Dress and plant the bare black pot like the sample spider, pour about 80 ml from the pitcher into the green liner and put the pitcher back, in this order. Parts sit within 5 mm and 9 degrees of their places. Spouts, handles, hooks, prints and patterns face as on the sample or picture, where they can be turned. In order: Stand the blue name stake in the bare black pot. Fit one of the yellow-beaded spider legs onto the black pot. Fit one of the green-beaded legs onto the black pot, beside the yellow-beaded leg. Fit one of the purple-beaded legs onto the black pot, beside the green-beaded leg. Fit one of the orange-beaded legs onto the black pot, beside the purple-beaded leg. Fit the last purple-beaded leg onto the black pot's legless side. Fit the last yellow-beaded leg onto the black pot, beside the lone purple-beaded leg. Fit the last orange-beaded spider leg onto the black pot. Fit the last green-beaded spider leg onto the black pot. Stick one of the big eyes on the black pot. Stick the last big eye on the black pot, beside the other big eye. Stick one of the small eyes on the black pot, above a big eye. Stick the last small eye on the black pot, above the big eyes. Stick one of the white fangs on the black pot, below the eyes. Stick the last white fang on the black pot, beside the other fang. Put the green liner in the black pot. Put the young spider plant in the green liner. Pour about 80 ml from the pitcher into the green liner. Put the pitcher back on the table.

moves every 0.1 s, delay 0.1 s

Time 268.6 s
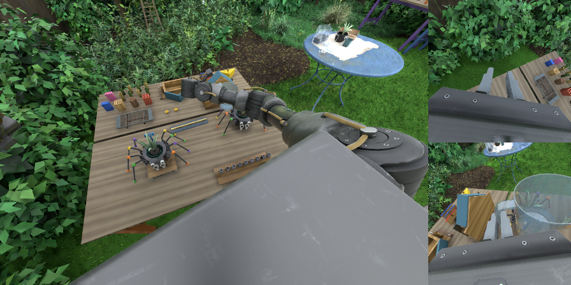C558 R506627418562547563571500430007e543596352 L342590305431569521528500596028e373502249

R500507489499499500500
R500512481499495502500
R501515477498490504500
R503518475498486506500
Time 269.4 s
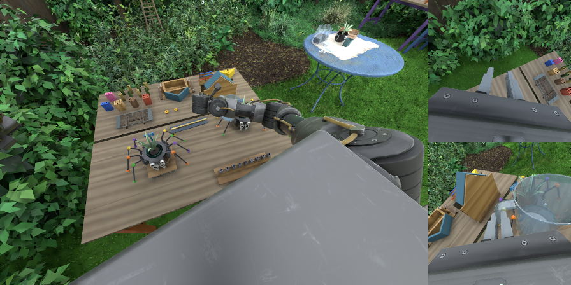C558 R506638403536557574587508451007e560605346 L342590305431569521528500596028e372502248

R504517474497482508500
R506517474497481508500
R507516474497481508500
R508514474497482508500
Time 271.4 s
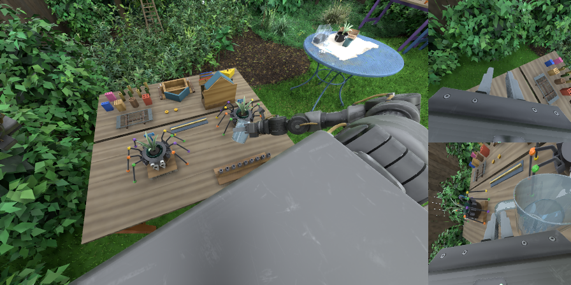C558 R526652365421554530561560552007e626577322 L342590305431569521528500596028e373503249

R512491501497482509500
R511492504497482508500
R511492507498482508500
R510493512498482508500
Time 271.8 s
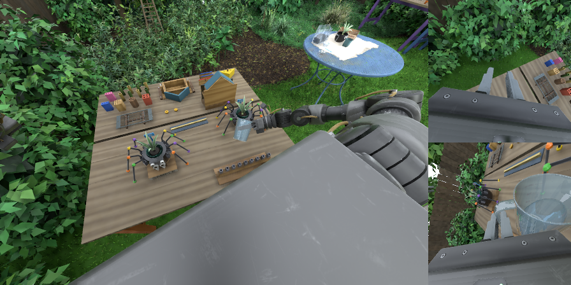C558 R531648365410543504536570562007e626575323 L342590305431569521528500596028e372503249

R511495516498484508500
R510497524498487506500
R509501528499491504500
R505502526500495502500
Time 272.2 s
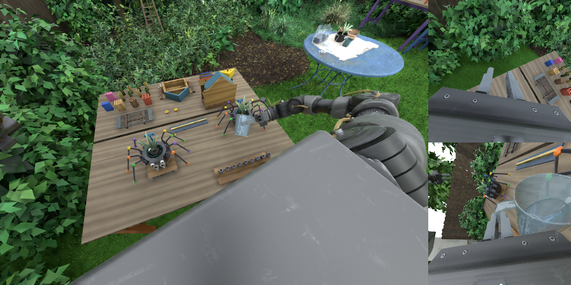C558 R535647373407533484516574565007e619580329 L342590305431569521528500596028e372503249

R503503518500498501500
R501501509
hold
R501499499501500500500
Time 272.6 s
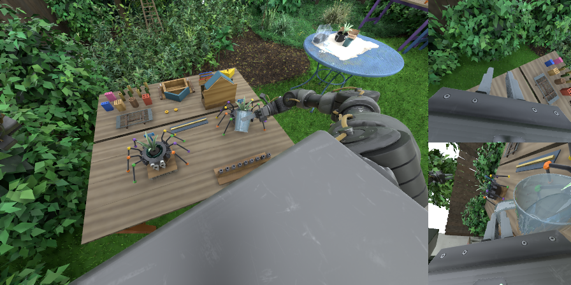C558 R536648379407532481512575565007e612583335 L342590305431569520528500596028e373503248

hold
hold
hold
hold
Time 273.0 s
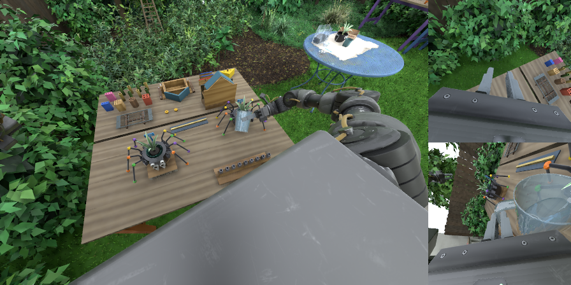C558 R537648379407532481512574566007e612583336 L342590305431569521528500596028e372503249

hold
hold
hold
hold
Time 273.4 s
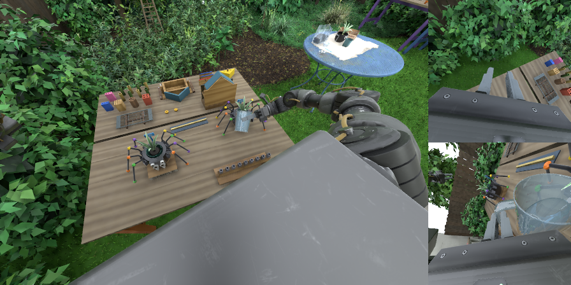C558 R537648379407532481512574566007e612583336 L342590305431569521528500596028e373503249

hold
hold
R500501504499500501500
R500503509497500501500
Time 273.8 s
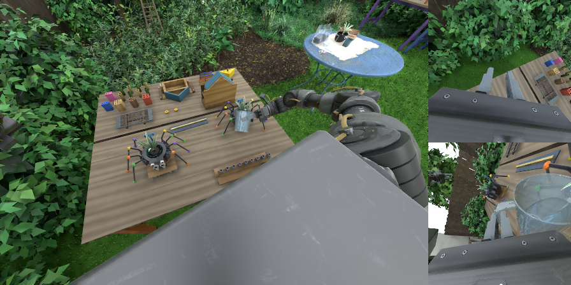C558 R537648379407532481512574566007e612583335 L342590305431569521528500596028e373503249

R500503513495500502500
R500502514493500502500
R501500512492500502500
R501497509492500501500
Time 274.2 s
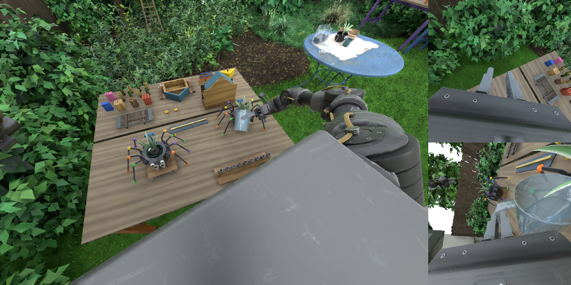C558 R537649383406528480511579561007e605585340 L342590305431569521528500596028e373503249

R501495506492500501500
R501494505493500501500
R500496503
R501497502498500501500
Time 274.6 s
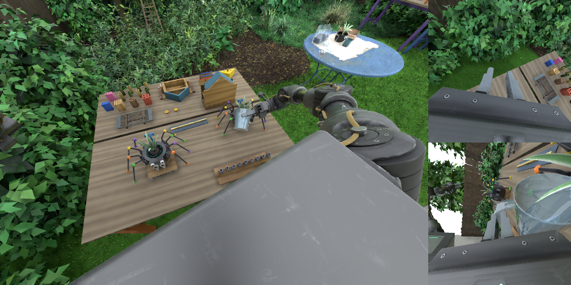C558 R537648387406525476509585552007e599585344 L342590305431569521528500596028e373503249

R500498501
R500498501499500500500
R500498501499500500500
R500498501498500500500
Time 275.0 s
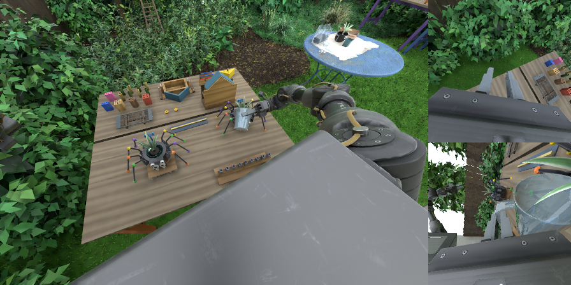C558 R537647387406524476509586549007e597585345 L342590305431569521528500596028e373503249

R500498501
R500498501499500501500
R500498500499500501500
R500498500
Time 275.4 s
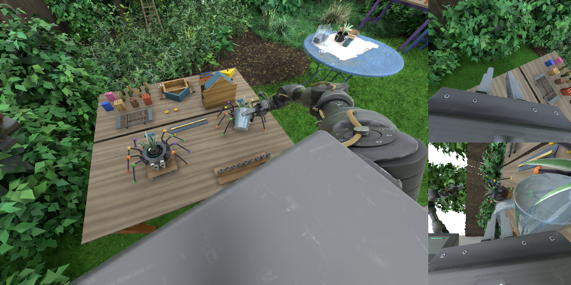C558 R538647388406523475509587548007e596585346 L342590305431569521528500596028e373503249

R501498501499500500500
R501498501499500500500
R500498501499500500500
R500498500499500500500
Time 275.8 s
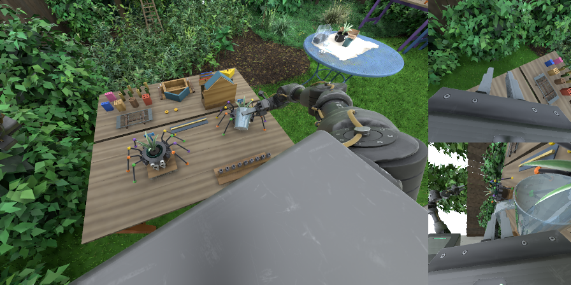C558 R538646388406522475508588546007e595585346 L342590305431569521528500596028e373503249

R500498500499500500500
R500498501499500501500
R500498501499500501500
R500498501499500500500
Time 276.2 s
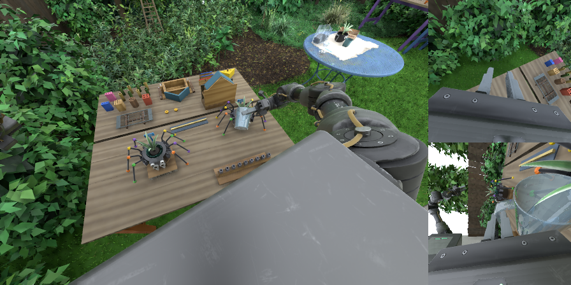C558 R538646389406521475508589545007e595585347 L342590305431569521528500596028e373503249

R500498501499500500500
R500498501499500500500
hold
R500499500499500500500
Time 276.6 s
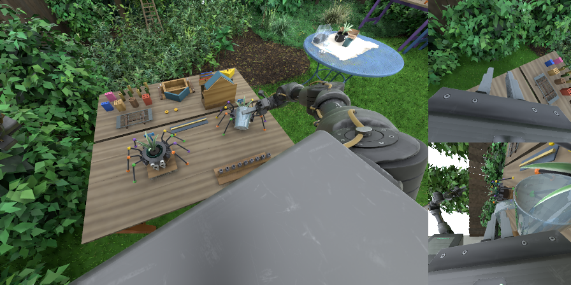C558 R538645389406521474508590543007e594585347 L342590305431569521528500596028e373503249

R500499500498500501500
R500498501
hold
R500498501499500500500
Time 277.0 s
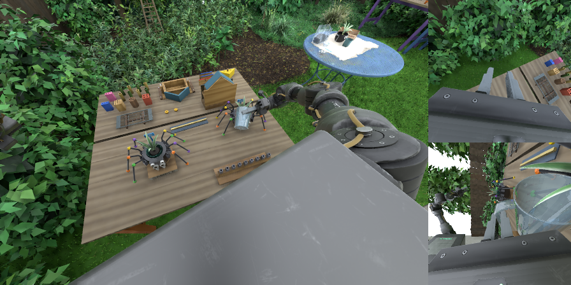C558 R538645390405519474507591542007e593585347 L342590305431569521528500596028e373503249

hold
R500498500
R501498500499500500500
R501498501
